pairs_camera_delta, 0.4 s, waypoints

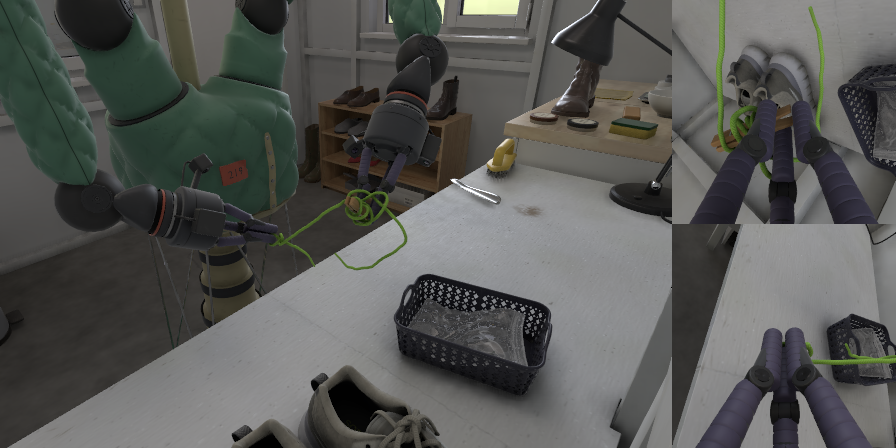R -106 14 653, 78 18 60, 46 -81 -36, 4. L 44 -16 571, -34 92 -19, 37 32 87, 14. Camera 440, -2 -88 -47

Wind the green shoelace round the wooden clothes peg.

R: position x=-6 y=+19 z=-11 rotation rx=-1.4 ry=+1.0 rz=+1.5 grip=-4 | L: position x=+23 y=+18 z=+3 rotation rx=+2.5 ry=-15.9 rz=-9.4 grip=-14
